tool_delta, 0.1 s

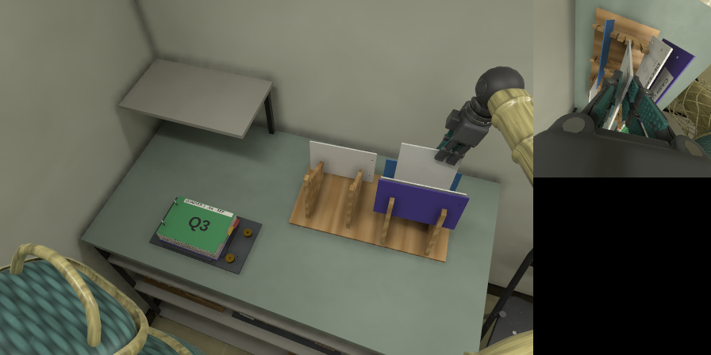R 357 868 672, -20 98 7, -34 0 -94, 12. Base. Camera 1213, -9 80 59, 99 11 0

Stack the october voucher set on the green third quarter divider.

R493499498500519500500
